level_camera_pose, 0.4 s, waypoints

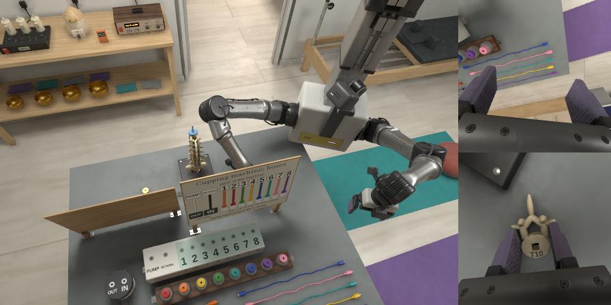R 78 1233 627, -42 87 27, 55 0 84, 39. L 502 865 347, 0 100 0, 98 0 -20, 94. Base. Camera 1258, 5 84 54, 100 -5 0
R520808407458587527555500584039 L625716337500600500598500480094 B500500500

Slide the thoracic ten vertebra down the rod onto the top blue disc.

R520807407458587527555500584024
